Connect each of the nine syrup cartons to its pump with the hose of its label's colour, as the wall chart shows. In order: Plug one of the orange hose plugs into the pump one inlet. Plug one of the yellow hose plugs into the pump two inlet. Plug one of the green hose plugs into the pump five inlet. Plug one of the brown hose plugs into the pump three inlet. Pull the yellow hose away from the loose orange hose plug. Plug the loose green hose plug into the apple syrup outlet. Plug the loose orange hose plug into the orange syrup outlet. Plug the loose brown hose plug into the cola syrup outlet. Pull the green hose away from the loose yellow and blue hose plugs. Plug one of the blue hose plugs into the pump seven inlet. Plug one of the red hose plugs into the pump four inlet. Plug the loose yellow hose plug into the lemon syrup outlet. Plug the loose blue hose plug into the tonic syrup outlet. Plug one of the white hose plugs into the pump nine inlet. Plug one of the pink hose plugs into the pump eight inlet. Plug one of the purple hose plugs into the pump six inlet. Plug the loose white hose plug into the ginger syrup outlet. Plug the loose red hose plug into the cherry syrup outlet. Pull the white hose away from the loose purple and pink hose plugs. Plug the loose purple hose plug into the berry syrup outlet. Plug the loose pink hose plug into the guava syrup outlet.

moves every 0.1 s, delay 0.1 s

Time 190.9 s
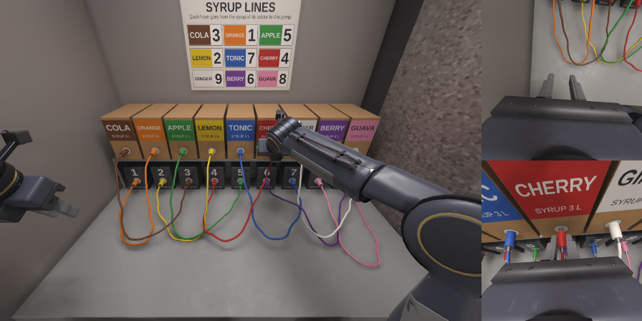C531 R525582397501565576600500500016e562546284 L402578323500590543600500499030e407553225 E500531

R501500509
R501500510
R501500512
R501500514
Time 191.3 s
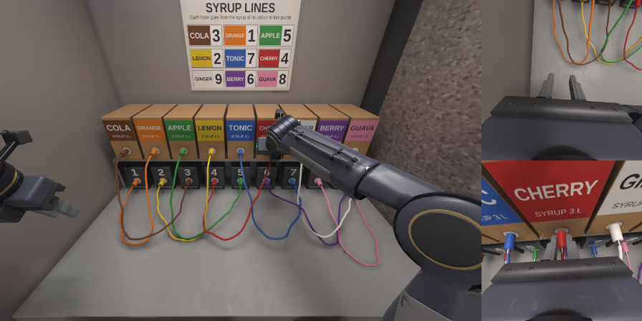C531 R525582399501565576600500499016e561547286 L402578323500590543600500499030e407553225 E500531

R501500513
R501500513
R501500501501500500500
hold
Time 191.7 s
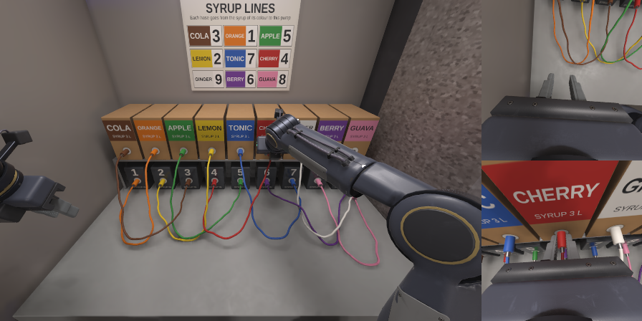C531 R525582401501566575600500499016e561547288 L402578323500590543600500499030e407553226 E500531

hold
R500500502
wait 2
R501500500
hold
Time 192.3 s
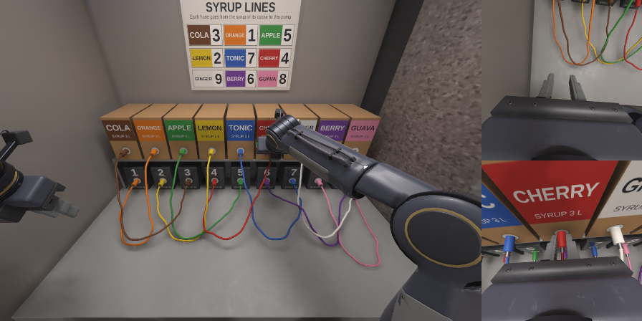C531 R525582400501565576600500499016e561547286 L402578323500590543600500499030e407553225 E500531

hold
hold
R501499499
hold
hold
hold
R501499499500500500513
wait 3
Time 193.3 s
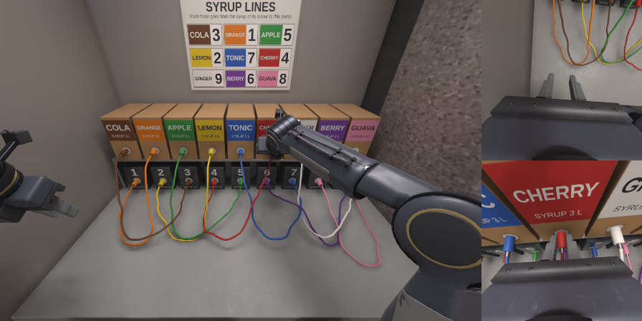C531 R526582400501565576600500500026e561547286 L402578322500590543600500499030e407553225 E500531

hold
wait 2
R500496496501500500500
R500491491
R501484482501499501500
